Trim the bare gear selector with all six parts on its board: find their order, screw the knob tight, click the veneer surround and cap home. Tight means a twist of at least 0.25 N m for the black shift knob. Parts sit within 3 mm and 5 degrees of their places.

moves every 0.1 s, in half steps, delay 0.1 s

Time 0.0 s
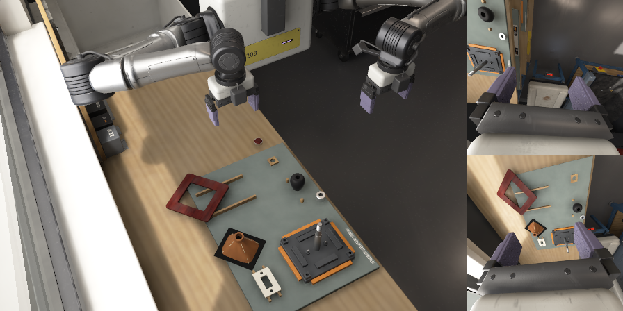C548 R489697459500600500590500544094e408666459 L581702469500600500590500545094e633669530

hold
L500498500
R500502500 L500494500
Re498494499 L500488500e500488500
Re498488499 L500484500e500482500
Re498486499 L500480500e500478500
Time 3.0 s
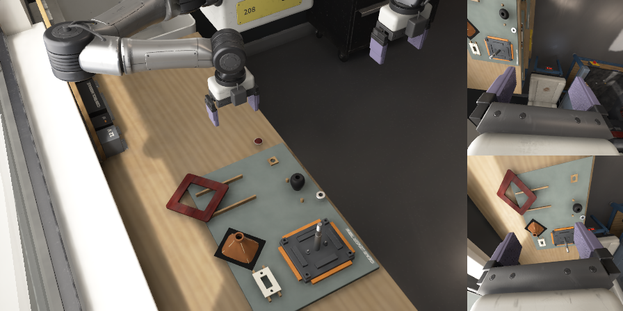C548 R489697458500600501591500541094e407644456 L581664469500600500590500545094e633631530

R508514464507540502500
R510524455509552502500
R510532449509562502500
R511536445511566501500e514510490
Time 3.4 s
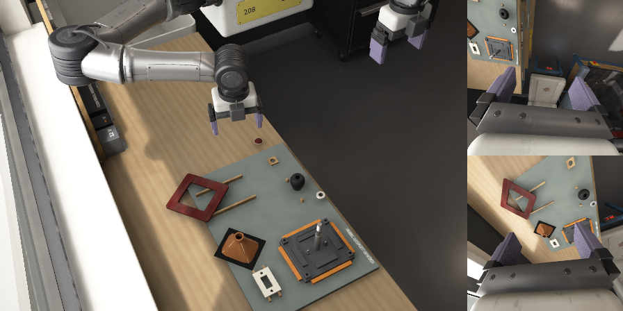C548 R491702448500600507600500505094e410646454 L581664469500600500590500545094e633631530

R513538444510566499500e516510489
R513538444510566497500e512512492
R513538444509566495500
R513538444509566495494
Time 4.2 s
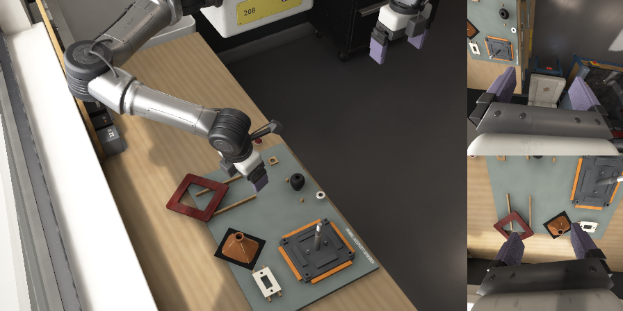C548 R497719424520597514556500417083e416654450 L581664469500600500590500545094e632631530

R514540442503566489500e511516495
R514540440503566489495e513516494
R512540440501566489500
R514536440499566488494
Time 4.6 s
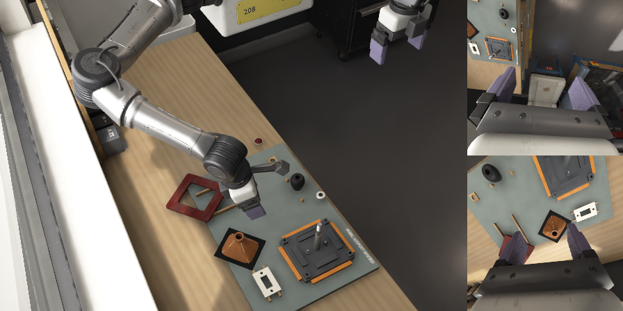C548 R500727411531595503509501400072e419658449 L581664469500600500590500545094e633631530

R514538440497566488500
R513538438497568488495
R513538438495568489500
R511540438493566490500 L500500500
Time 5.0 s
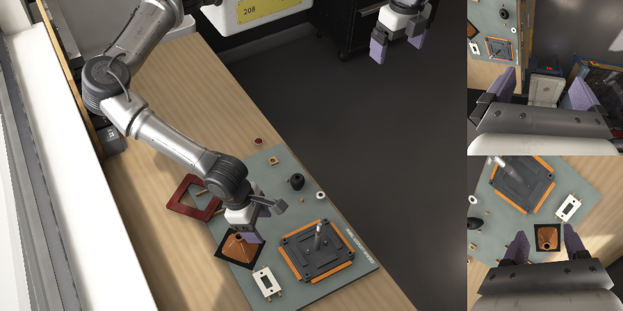C548 R502736397536592484458500409061e423662447 L581664469500600500590500545094e633631530

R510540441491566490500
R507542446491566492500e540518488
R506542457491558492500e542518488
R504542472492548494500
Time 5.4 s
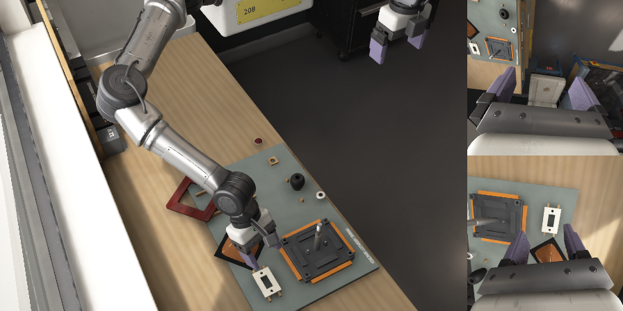C548 R504745385529588463421500439061e432666445 L581664469500600500590500545094e633631530

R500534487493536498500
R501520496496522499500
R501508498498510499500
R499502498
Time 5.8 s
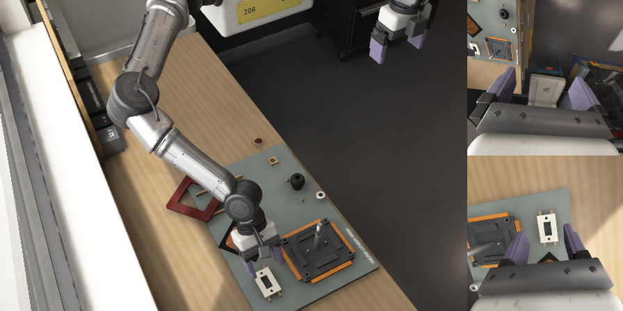C548 R504750383523587455411500455061e435670444 L581664469500600500590500545094e633631530

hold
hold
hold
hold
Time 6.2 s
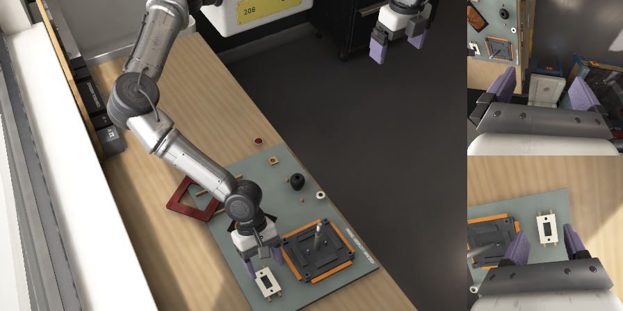C548 R504750383523586455411500455061e435670444 L581664469500600500590500545094e633631530

hold
R499524502
R497546503500502500500
R499556504
R501550502
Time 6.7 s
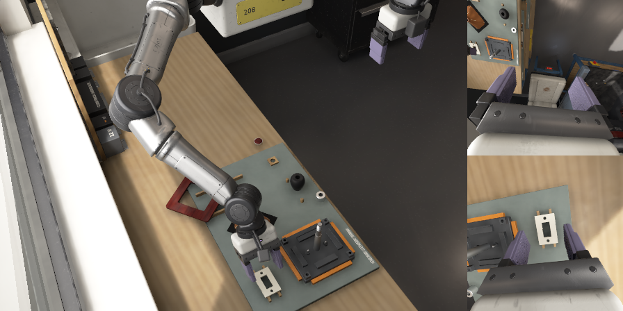C548 R504757384523586455411500455061e437675445 L581664469500600500590500545094e633631530

R500540500
R500528500
R500514500
hold
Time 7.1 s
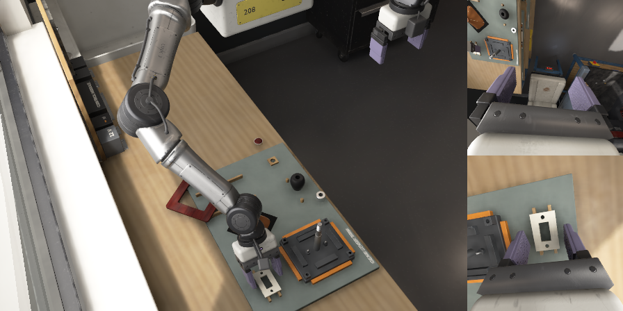C548 R504765384523586455411500455061e439679445 L581664469500600500590500545094e633631530

hold
R500500500501500502471
R500500500
hold
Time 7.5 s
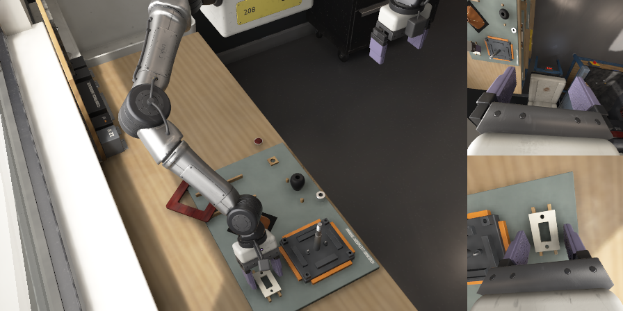C548 R504765384522587455411500455053e440679445 L581664469500600500590500545094e633631530

hold
hold
hold
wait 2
R502480499500494500500e495480497
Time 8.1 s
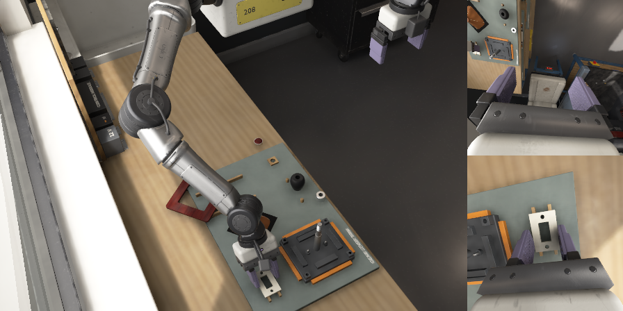C548 R504765384522587455411500455043e439679445 L581664469500600500590500545094e633631530

R505458503500486500500e486466496
R512444505500470500500e479460498
R520442511502454499500e482462497
R530438516502442499500e485462498
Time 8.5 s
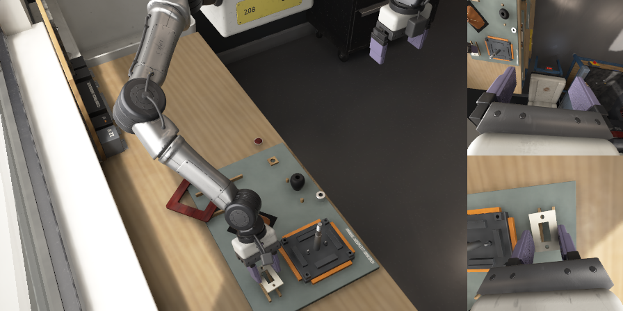C548 R506756385529587460419500441043e436671444 L581664469500600500590500545094e633631530

R537434520500436500500
R542434523499434498500
R546438528499432498500
R551444531500432500500
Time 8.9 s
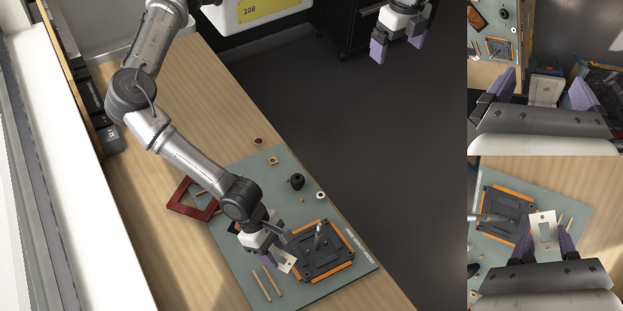C548 R514742389545587478455500411043e434667444 L581664469500600500590500545094e633631530

R556450534500432500500
R561454536502432499500
R561462536500434500500
R556474536500438500500
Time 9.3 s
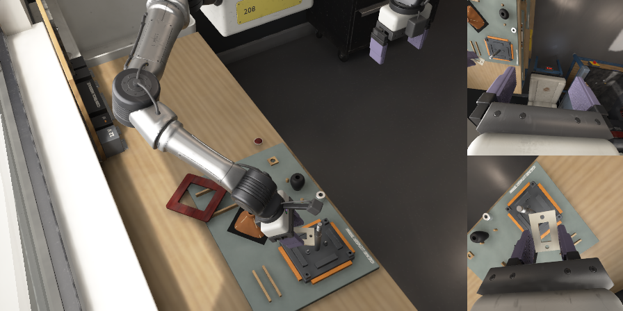C548 R526731397550587503505500400043e442667443 L581664469500600500590500545094e633631530

R551486531500446500500
R536504523500458500500
R519520513500470500500
R506524507500484500500
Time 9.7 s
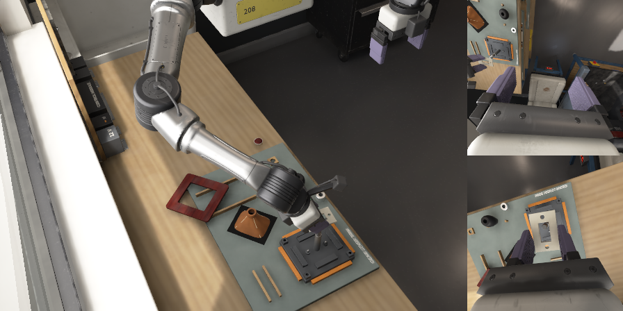C548 R535729403546587521541500409043e452671442 L581664469500600500590500545094e633631530

R502520501
R500510500
R500504500500500500500
hold
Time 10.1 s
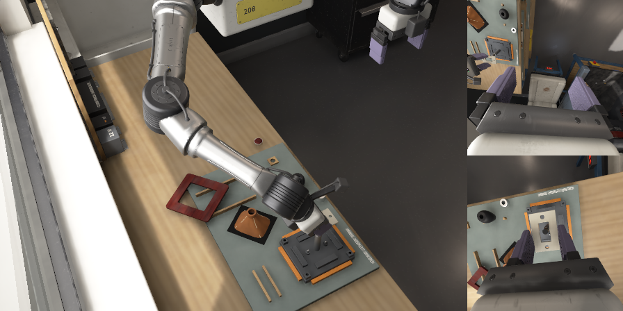C548 R536733403545587522545500411043e453672442 L581664469500600500590500545094e633631530

hold
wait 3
R498510501
R498524499
R498546501
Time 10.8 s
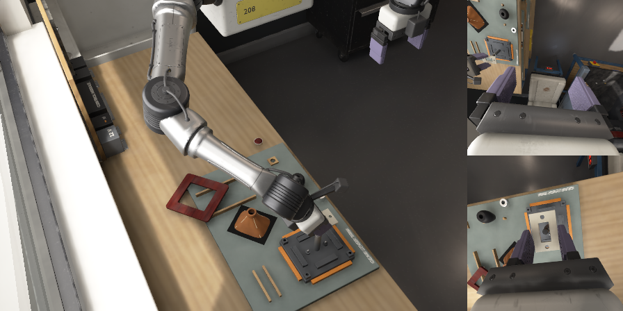C548 R536734403545587523545500411043e453674442 L581664469500600500590500545094e633631530

R500560500
R500568500
R500568500500500500500
R500566500
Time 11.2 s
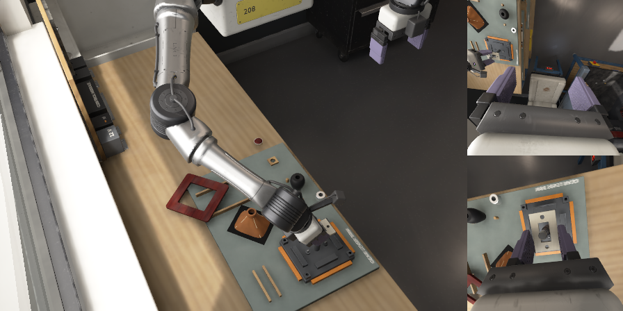C548 R535747403545587523545501411043e458682444 L581664469500600500590500545094e633631530

R500560500
R500544500
R500530500
R500522500
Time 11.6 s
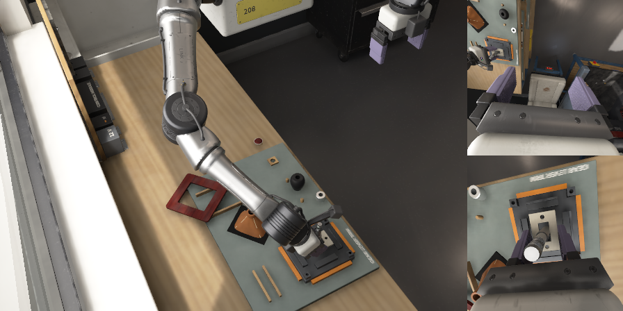C548 R535759403545586523545501411043e462688446 L581664469500600500590500545094e633631530

R500518500
R500510500
hold
R500500500
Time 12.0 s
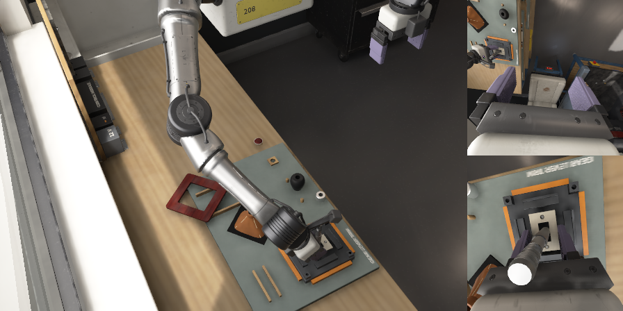C548 R535762403545587523545500411043e463689447 L581664469500600500590500545094e633631530

hold
R500500500500500500510
R500500500500500500505
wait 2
R500498500500500500497
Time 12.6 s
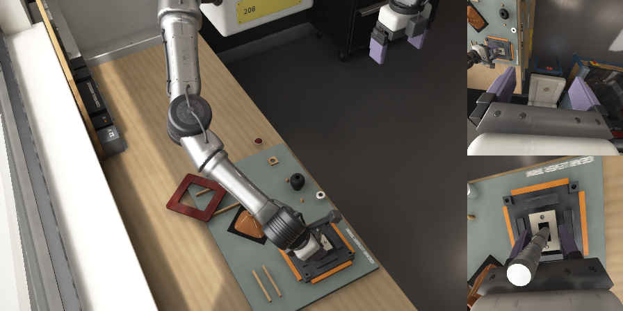C548 R535762403545587523545500411048e463690447 L581664469500600500590500545094e633631530

R498482499501504502500e488480493
R493466498499512504500
R484456496496526509500
R475456501496540514500
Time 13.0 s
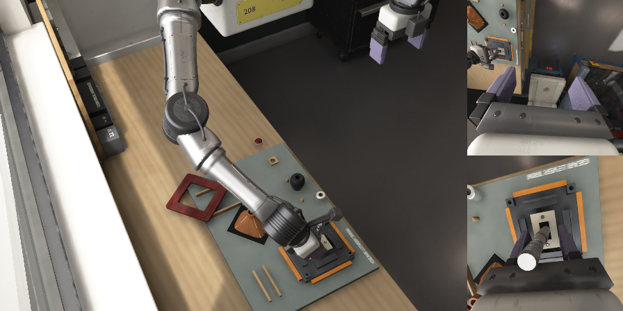C548 R534757403544588519539501408046e457683445 L581664469500600500590500545094e633631530

R462458513496552516500
R450462523497558518503
R444470529499560519500
R443474533502560520500
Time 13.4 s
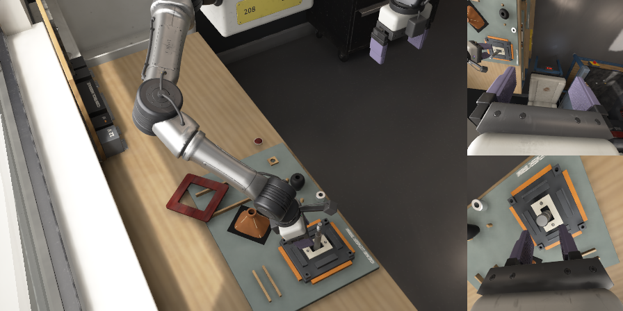C548 R525748406536593500500500400046e443668442 L581664469500600500590500545094e633631531

R442478536506560521500
R440480536508562521500e470450503 Le500500500
R440480536509560518500e472458504
R440478538511560518500
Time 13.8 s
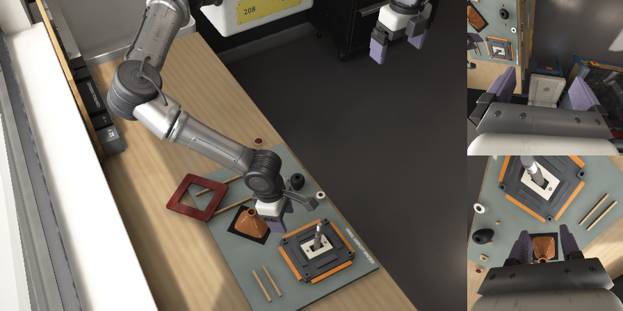C548 R512744414520598491456500410049e436657443 L581664469500600500590500545094e633631531

R441482540513560517500
R445488539513558517500
R453500532515552514500
R466512525514542511500
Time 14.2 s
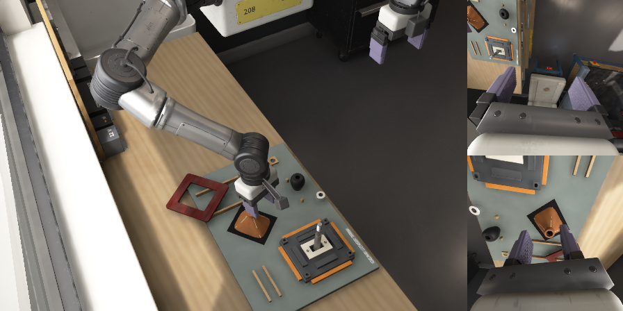C548 R500740423505600494422500437049e429654445 L581664469500600500590500545094e633631530

R480520516510530505500
R492518507506520505500
R498510501503510503500
hold
